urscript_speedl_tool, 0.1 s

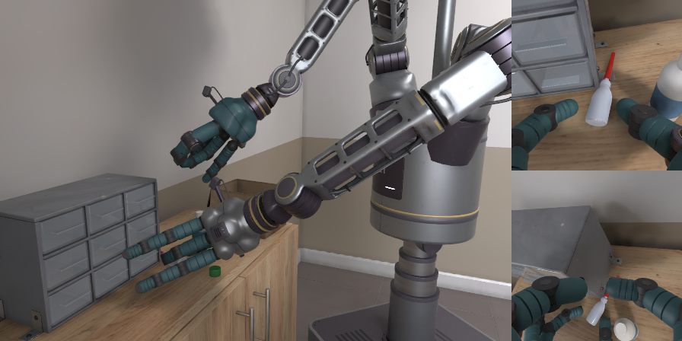R -199 199 1009, -79 60 -12, 11 34 93, 22, tips 0 -27 208, 37 162 209, 0 24 211, -37 164 207. L -182 402 910, -77 52 36, 48 12 87, 52, tips 0 42 232, 37 -164 207, 0 -39 234, -37 -164 206. Camera 442, 0 21 98, 100 0 0

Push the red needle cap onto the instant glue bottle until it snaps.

speedl(in_tool([0.000, 0.000, 0.000, 0.00, 0.00, 0.00]), a=5) # right
rq_move(227) # right
set_thumb([0.000, 0.000, 0.000]) # right
set_index([0.000, 0.000, 0.000]) # right
set_middle([0.000, 0.000, 0.000]) # right
set_ring([0.000, 0.000, 0.000]) # right
speedl(in_tool([-0.011, 0.004, 0.019, 0.00, 0.00, 0.00]), a=5) # left
rq_move(189) # left
set_thumb([0.000, 0.000, 0.000]) # left
set_index([0.000, 0.000, 0.000]) # left
set_middle([0.000, 0.000, 0.000]) # left
set_ring([0.000, 0.000, 0.000]) # left
